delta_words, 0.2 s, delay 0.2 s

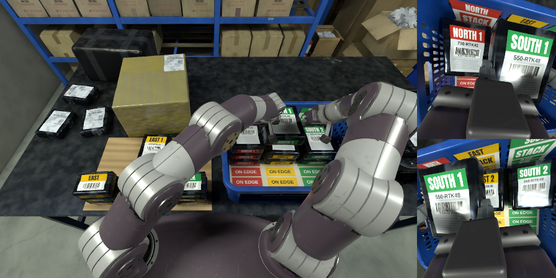R 392 620 508, -16 89 43, 99 14 7, 0. L 224 624 512, 15 89 43, 99 -13 -7, 0. Base. Head 0 55. Camera 898, 0 82 57, 100 0 0

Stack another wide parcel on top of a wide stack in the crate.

R left 6 down 2 ccw 1 tipleft 1 L right 7 up 3 away 1 cw 1 tipright 1 B500483500
